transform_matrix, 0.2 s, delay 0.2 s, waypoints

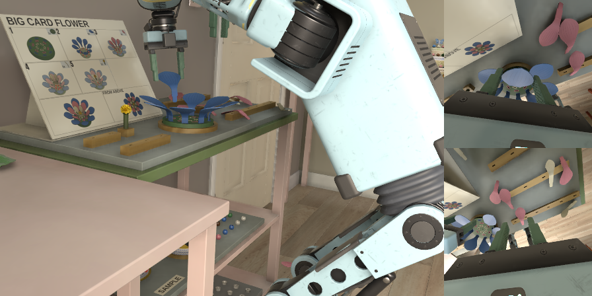R 485 -187 1061, 0 0 -100, -22 -97 0, 40. L 529 11 943, -12 -2 -99, -62 -78 9, 62. Base. Camera -219 1121 1085, 44 -86 -25, -88 -47 5
right matrix: 0.974 -0.225 0.003 0.485 -0.225 -0.974 -0.004 -0.187 0.003 0.003 -1.000 1.061; gripper: 0.040
left matrix: 0.774 -0.622 -0.121 0.529 -0.628 -0.778 -0.019 0.011 -0.082 0.091 -0.992 0.943; gripper: 0.062
base: 0.000 0.000 0.000

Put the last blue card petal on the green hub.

left matrix: 0.889 -0.441 -0.121 0.531 -0.441 -0.897 0.025 0.013 -0.120 0.031 -0.992 0.933; gripper: 0.060
